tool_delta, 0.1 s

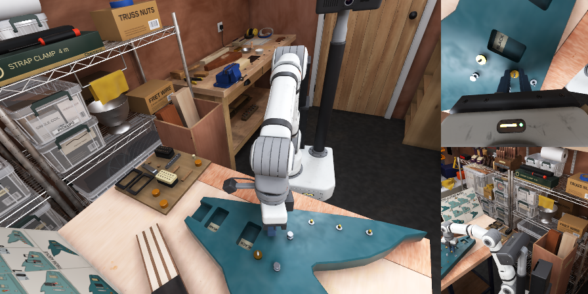R 59 499 307, 0 100 -1, 4 1 100, 18. Base. Camera 561, -8 61 79, 99 13 0

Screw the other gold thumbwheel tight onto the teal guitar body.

R500500499500500504498
